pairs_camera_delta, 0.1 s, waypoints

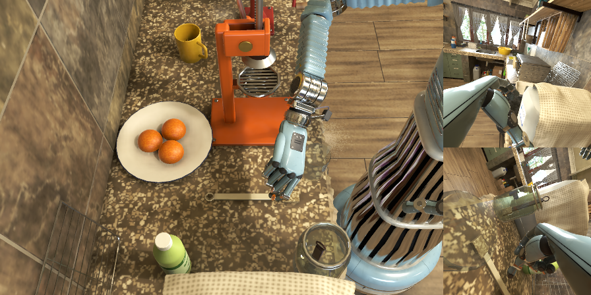R 127 90 1000, -46 46 76, -2 85 -53, 15, tips 17 62 127, 16 116 127, 7 70 81, -9 63 72, -20 61 63. L 279 145 558, -69 34 64, -2 -89 45, 108, tips 16 -23 126, 25 -155 127, 7 -155 127, -11 -156 122, -28 -156 103. Camera 983, -7 -53 -85

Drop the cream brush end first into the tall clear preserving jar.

R: position x=-2 y=+2 z=+3 rotation rx=+0.4 ry=-1.5 rz=-0.3 grip=-1 thumb thumb_x=-1 thumb_y=+0 thumb_z=+0 index index_x=+0 index_y=+0 index_z=+0 middle middle_x=+1 middle_y=+0 middle_z=+0 ring ring_x=+0 ring_y=+0 ring_z=+0 little little_x=+0 little_y=+0 little_z=+0 | L: position x=+0 y=+0 z=+0
